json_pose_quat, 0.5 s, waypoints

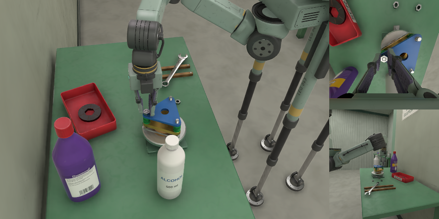R 688 146 142, 0 0 -100, -99 17 0, 17. Base. Camera 847 765 816, -22 -64 -73, -95 31 2
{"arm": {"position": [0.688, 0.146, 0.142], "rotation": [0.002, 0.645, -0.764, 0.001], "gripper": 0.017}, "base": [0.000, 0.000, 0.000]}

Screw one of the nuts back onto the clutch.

{"arm": {"position": [0.690, 0.147, 0.145], "rotation": [0.000, 0.801, -0.598, 0.001], "gripper": 0.027}}
